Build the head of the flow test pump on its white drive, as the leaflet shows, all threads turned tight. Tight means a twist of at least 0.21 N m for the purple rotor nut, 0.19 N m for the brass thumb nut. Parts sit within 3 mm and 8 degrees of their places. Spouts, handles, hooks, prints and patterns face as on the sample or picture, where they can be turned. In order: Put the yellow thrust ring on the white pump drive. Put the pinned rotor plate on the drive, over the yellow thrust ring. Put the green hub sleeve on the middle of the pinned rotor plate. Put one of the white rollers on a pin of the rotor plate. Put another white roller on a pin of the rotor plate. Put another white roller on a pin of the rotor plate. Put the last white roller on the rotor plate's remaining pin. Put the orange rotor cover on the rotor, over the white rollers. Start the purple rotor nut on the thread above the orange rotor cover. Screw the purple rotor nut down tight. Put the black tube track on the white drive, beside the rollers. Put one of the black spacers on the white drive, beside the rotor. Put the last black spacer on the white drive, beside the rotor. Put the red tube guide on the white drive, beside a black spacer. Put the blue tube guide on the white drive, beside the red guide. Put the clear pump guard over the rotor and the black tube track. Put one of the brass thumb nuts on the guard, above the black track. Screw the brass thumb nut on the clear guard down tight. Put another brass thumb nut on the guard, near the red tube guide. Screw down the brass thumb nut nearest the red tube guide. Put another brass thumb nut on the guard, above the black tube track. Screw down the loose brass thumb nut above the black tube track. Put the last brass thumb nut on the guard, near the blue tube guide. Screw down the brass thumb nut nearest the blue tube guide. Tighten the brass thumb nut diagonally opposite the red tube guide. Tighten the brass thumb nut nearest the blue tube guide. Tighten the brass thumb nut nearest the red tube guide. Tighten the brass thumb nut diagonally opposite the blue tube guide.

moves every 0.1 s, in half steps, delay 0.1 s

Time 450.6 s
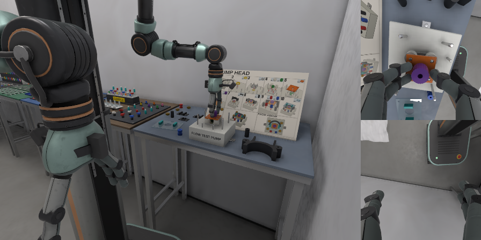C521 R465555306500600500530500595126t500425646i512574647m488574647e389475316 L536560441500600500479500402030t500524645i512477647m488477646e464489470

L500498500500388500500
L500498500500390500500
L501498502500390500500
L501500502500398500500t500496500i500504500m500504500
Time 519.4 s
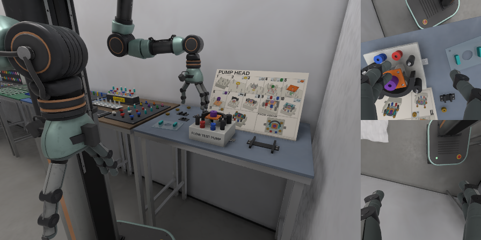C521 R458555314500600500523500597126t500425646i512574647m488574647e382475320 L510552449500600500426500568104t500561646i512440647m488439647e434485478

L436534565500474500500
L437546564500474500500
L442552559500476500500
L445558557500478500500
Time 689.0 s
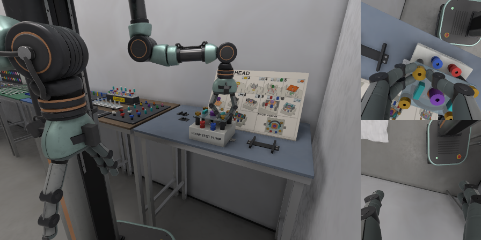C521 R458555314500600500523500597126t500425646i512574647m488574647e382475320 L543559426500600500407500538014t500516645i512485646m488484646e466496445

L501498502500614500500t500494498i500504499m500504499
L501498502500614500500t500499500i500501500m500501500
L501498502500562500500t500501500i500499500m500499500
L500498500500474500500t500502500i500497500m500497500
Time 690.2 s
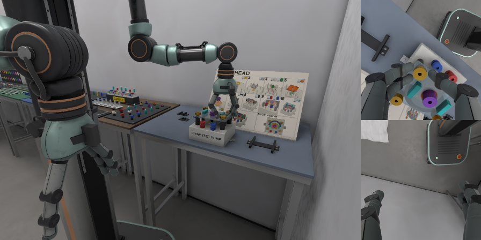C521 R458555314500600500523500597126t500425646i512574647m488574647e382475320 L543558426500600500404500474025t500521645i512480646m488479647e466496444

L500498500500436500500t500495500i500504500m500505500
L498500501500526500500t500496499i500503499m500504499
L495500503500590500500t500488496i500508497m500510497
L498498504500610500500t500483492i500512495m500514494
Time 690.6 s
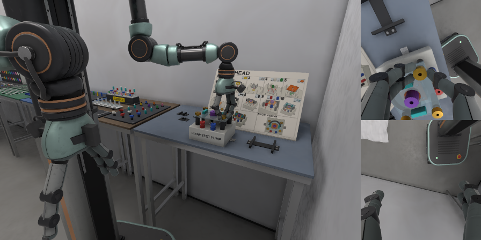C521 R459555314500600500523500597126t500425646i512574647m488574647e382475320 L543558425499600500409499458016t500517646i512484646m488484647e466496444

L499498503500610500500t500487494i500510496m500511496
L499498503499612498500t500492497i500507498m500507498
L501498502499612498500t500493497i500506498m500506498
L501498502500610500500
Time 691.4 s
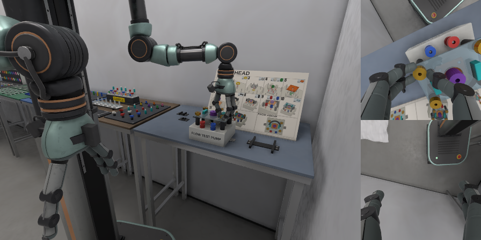C521 R458555314500600500523500597126t500425646i512574647m488574647e382475320 L543559426500600500462500593016t500517646i512484646m488484647e466496445

L498498501500412500500t500503499i500496500m500496500
L497498499500392500500
L497498499500388500500t500502500
L497500499500388500500t500501500m500499500
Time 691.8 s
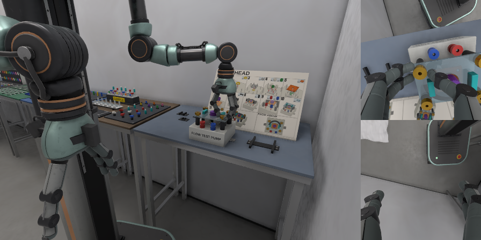C521 R458555314500600500523500597126t500425646i512574647m488574647e382475320 L543558426500600500416500554023t500520645i512480646m488480647e466496444

L497500499500388500500m500499500
L499498498500390500500t500501501i500499501m500499500
L500498500500386500500t500496501i500504501m500505500
L500500500500388500500
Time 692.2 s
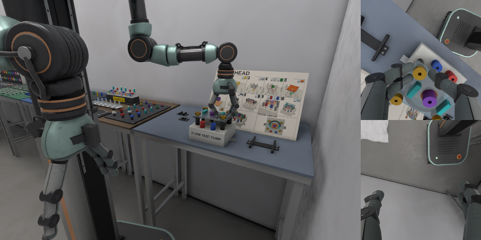C521 R458555314500600500523500597126t500425646i512574647m488574647e382475320 L543558425500600500403500474025t500521645i512479647m488479647e466496444

L498500501500436500500t500495500i500505500m500505500
L498498501500526500500t500493497i500505498m500505498
L498498504500590500500t500487495i500509497m500510496
L498498504500608500500t500487494i500509496m500510496
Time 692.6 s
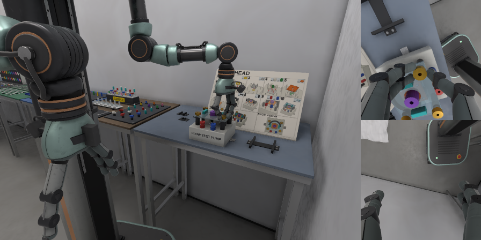C521 R458555314500600500523500597126t500425646i512574647m488574647e382475320 L543559425500600500410500457016t500517645i512484646m488484647e466496444

L499498503499612498500t500492497i500505498m500506498
L499498503499610498500
L500498504500612500500i500505498
L502498503500612500500t500492497i500506498m500507498
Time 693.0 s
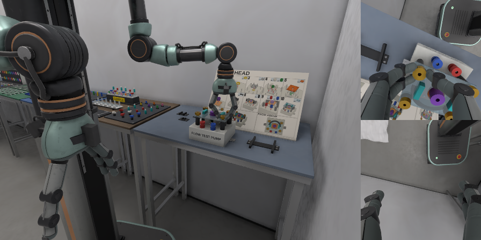C521 R458555314500600500523500597126t500425646i512574647m488574647e382475320 L543559426500600500408500538014t500516645i512485646m488484646e466496445

L501498502500610500500t500496499i500503499m500503499
L501498502500610500500t500499500i500501500m500499500
L501498502500562500500t500501500i500498500m500498500
L500498500500474500500t500503500i500497500m500497500
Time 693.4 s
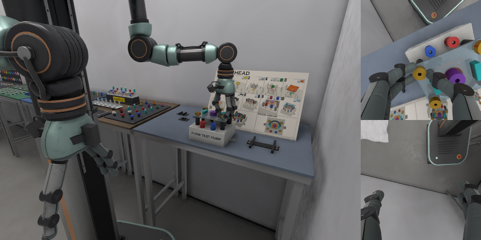C521 R458555314500600500523500597126t500425646i512574647m488574647e382475320 L543559426500600500462500593016t500517646i512484646m488483647e466496445

L500498500500412500500t500504500i500496500m500496500
L497498499500392500500m500497500
L497500499500390500500t500502499
L497500499500388500500i500499500
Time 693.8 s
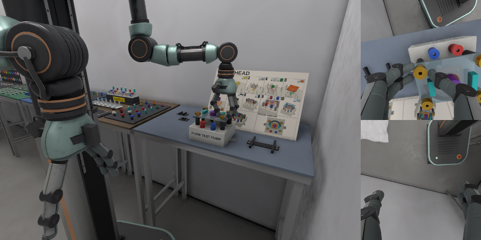C521 R458555314500600500523500597126t500425646i512574647m488574647e382475320 L543558426500600500415500553024t500521646i512480646m488480647e466496444

L497498499500388500500t500501500i500499500
L497498499500388500500i500499500
L497500499500390500500t500496501i500505500m500505500
L500500500500388500500i500505500
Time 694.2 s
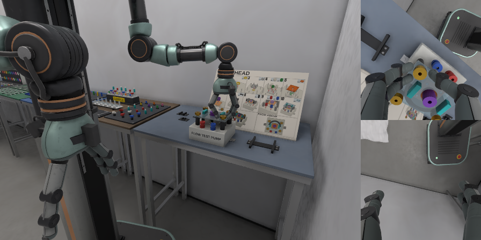C521 R458555314500600500523500597126t500425646i512574647m488574647e382475320 L543558426500600500404500473025t500522645i512480646m488479647e466496444

L500498500500438500500t500495500m500505500
L498498501500528500500t500497498i500502499m500502499
L498500504500590500500t500489495i500507497m500509496
L498498504500610500500t500482492i500513495m500513495
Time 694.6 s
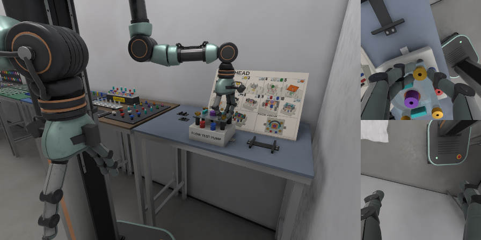C521 R459555314500600500523500597126t500425646i512574647m488574647e382475320 L543559425500600500409500457017t500518645i512484646m488483646e466496444

L499498503499612498500
L499498503499612498500t500485494
L502496503500610500500
L502498503500610500500t500486494
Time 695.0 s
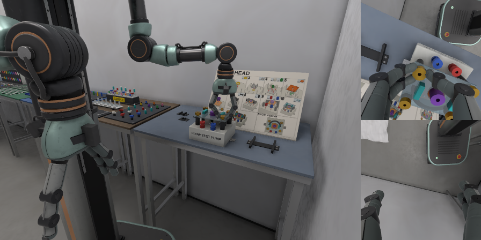C521 R458555314500600500523500597126t500425646i512574647m488574647e382475320 L543559426500600500408500539013t500515644i512485646m488484646e466496445

L501498502500600500500t500493497i500505498m500506498
L501498502500580500500t500499500i500500501m500499500
L501498502500554500500t500501500i500498500m500498500
L501498502500524500500t500502500i500497500m500497500
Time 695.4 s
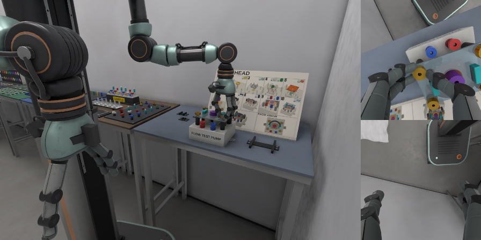C521 R458555314500600500523500597126t500425646i512574647m488574647e382475320 L543559426500600500451500587016t500517645i512484646m488484646e466496445

Lt500503500m500497500
Li500498500
L498498501500500500500
hold
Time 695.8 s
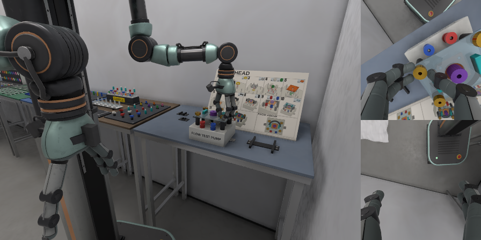C521 R458555314500600500523500597126t500425646i512574647m488574647e382475320 L543558426500600500457500590021t500519645i512482646m488481646e466496445

L498500501500488500500t500501500
L498500501500450500500t500501499
L497498499500414500500t500501500i500499500
L497498499500400500500t500501500i500498500m500499500
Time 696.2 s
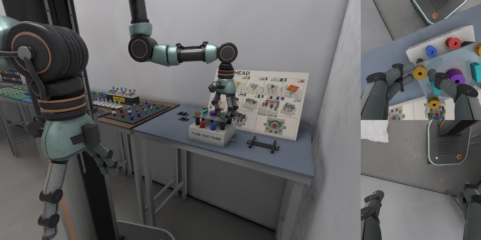C521 R458555314500600500523500597126t500425646i512574647m488574647e382475320 L543558426500600500429500571023t500520644i512481646m488480646e466496445

L497500499500398500500t500501501
L497500499500400500500t500501501
L497498499500398500500t500501501m500499501
L498498501500400500500t500501500i500499500
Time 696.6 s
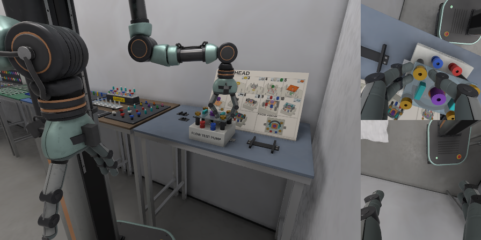C521 R458555314500600500523500597126t500425646i512574647m488574647e382475320 L543559426500600500400500502025t500522645i512479646m488479646e466496444

L500498500500400500500t500495500i500504500m500504500
L500500500500398500500m500506500
L500498500500422500500t500495500
L498498501500504500500t500499500i500500501m500501500
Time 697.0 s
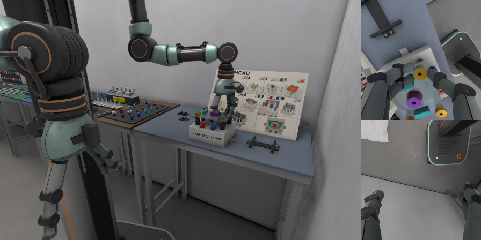C521 R458555314500600500523500597126t500425646i512574647m488574647e382475320 L543558425500600500421500438019t500518646i512483646m488481647e466496444

L497500502500578500500t500492497i500504499m500506497
L498500504499606498500t500485493i500509496m500511495
L499498503499610498500t500484493i500511495m500512495
L499496503500614500500t500489496i500507498m500509497
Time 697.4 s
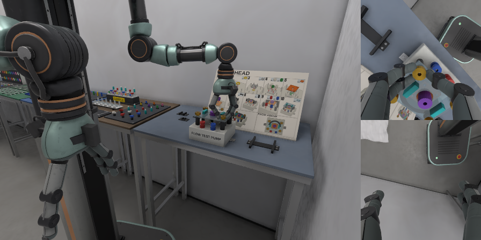C521 R458555314500600500523500597126t500425646i512574647m488574647e382475320 L543559426500600500400500502014t500515644i512485645m488484646e466496444

L501496502500612500500t500488495i500508498m500510497
L502496503500612500500i500508497m500511496
L501496502499610498500t500491497i500506498m500508498
L501498502499614498500t500498499i500501499m500501499
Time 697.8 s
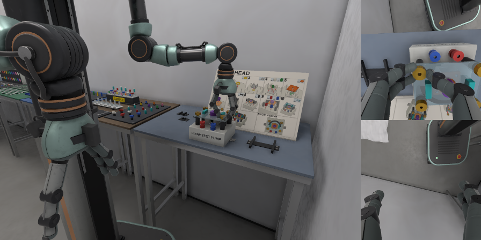C521 R458555314500600500523500597126t500425646i512574647m488574647e382475320 L543559426500600500434500575014t500516645i512485646m488484646e466496445

L501498502500584500500t500501500i500499500m500499500
L500498500500500500500t500502500i500497500m500497500
L500498500500424500500t500503500i500496500m500496500
L497498499500394500500i500497500m500497500
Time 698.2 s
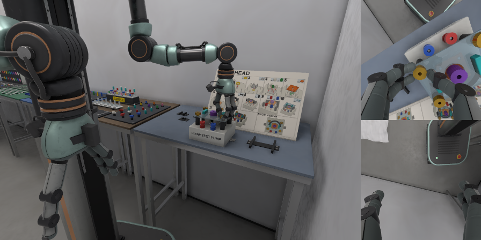C521 R458555314500600500523500597126t500425646i512574647m488574647e382475320 L543559426500600500440500580020t500519645i512482646m488481646e466496445

L497498499500390500500m500499500
L497500499500388500500t500500499
L497500499500388500500t500501500
L497498499500388500500i500499500m500499500
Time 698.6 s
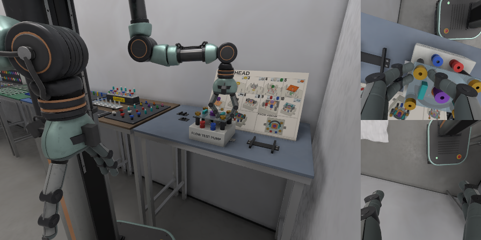C521 R458555314500600500523500597126t500425646i512574647m488574647e382475320 L543559426500600500401500511023t500520645i512480646m488480646e466496444

L497498499500388500500t500497501i500503501m500504501
L500500500500388500500
L500500500500414500500t500496500i500504500m500505500
L498498501500498500500t500496499i500503499m500504499
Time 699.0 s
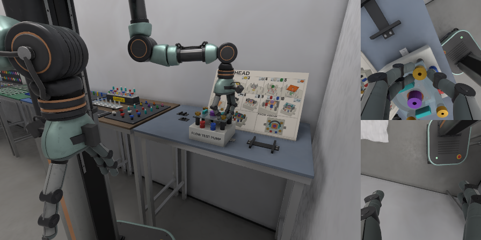C521 R458555314500600500523500597126t500425646i512574647m488574647e382475320 L543559425500600500421500439019t500518646i512483647m488482647e466496444

L497498502500576500500t500488495i500508497m500510496
L498498504500606500500t500481492i500513495m500515494
L499498503500610500500t500487495i500510497m500511496
L500498504500610500500t500491496i500506498m500508497
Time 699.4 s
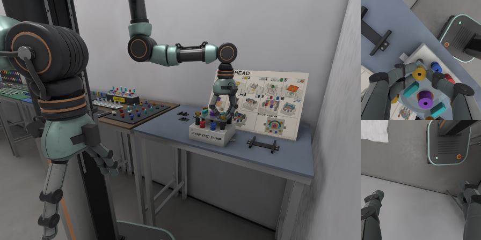C521 R458555314500600500523500597126t500425646i512574647m488574647e382475320 L543559426500600500400500502014t500516645i512485646m488484646e466496444

L502498503500612500500m500507497
L501498502500610500500t500492497m500507498
L501498502500614500500t500494498i500503499m500504499
L501498502498610501500t500498500i500501500m500501500
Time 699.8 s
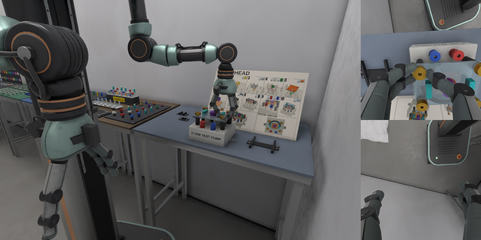C521 R458555314500600500523500597126t500425646i512574647m488574647e382475320 L543559426500600501434500576015t500516645i512485646m488484646e466496444

L501498502498584501500t500501500i500499500m500499500
L501498502500502500500t500502500i500497500m500498500
L498498501500426500500t500503500i500496500m500496500
L497498499500394500500t500503500
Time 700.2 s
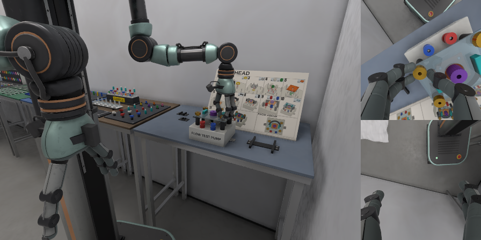C521 R458555314500600500523500597126t500425646i512574647m488574647e382475320 L543559426500600500441500581020t500519646i512482646m488482647e466496445

L497500499500388500500i500498500m500497500
L497500499500386500500
L497500499500388500500t500501500i500499500
L497498499500390500500t500501500i500499500m500499500
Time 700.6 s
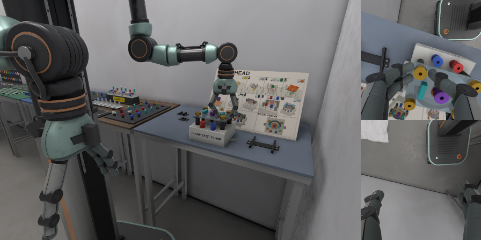C521 R458555314500600500523500597126t500425646i512574647m488574647e382475320 L543559426500600500400500510024t500521646i512480646m488479647e466496444

L497498499500390500500t500495500i500504500m500505500
L500498500500388500500
L500500500500416500500t500495500i500504500m500505500
L498500501500500500500t500496499m500503499
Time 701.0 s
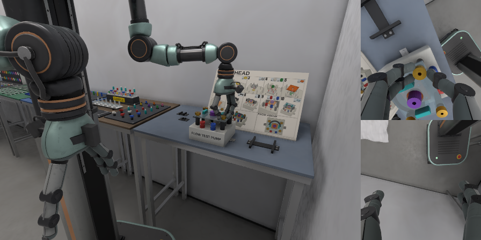C521 R458555314500600500523500597126t500425646i512574647m488574647e382475320 L543559425500600500420500440018t500518646i512483646m488482647e466496444

L498500504500574500500t500488495i500507497m500510496
L498500504500604500500t500482491i500512495m500514494
L499498503500610500500t500487494i500509496m500510496
L501496502500612500500t500491496i500506498m500507498
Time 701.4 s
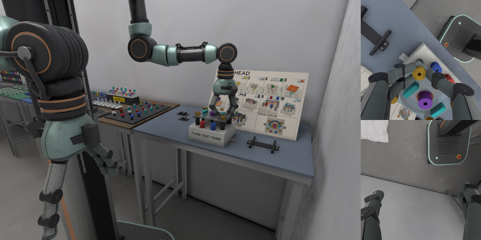C521 R458555314500600500523500597126t500425646i512574647m488574647e382475320 L542559426500600500400500501013t500515645i512485645m488484646e466496444

L502496503499614498500t500490496i500507498m500508497
L501498502499612498500t500489496m500509497
L501498502500610500500t500492497i500505498m500506498
L501498502500610500500t500498500i500501500m500501500
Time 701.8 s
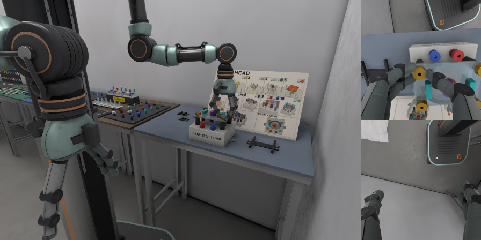C521 R458555314500600500523500597126t500425646i512574647m488574647e382475320 L543559426500600500434500576014t500516645i512485646m488484646e466496445

L501498502500584500500t500501500i500499500m500499500
L500498500500502500500t500502500i500497500m500497500
L500498500500424500500t500503500i500497500m500496500
L497498499500394500500i500497500
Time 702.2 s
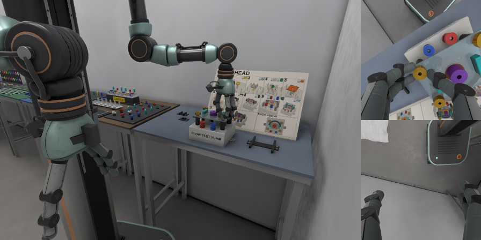C521 R458555314500600500523500597126t500425646i512574647m488574647e382475320 L543559426500600500441500581020t500519645i512482646m488482646e466496445

L497498499500388500500t500501499
L497500499500386500500i500500499
L497500499500390500500t500501500i500499500
L497498499500390500500t500502500m500499500
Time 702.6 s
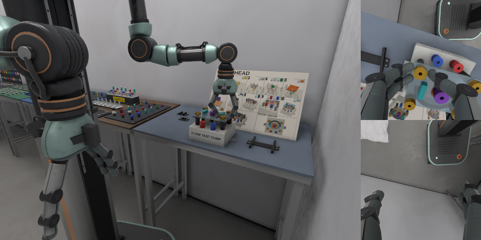C521 R458555314500600500523500597126t500425646i512574647m488574647e382475320 L543559426500600500401500511023t500520645i512481646m488480646e466496444

L497498499500388500500t500497501i500502501m500504500
L500500500500386500500i500503501
L500500500500416500500t500496500i500504500m500505500
L498498501500500500500i500501500m500501500
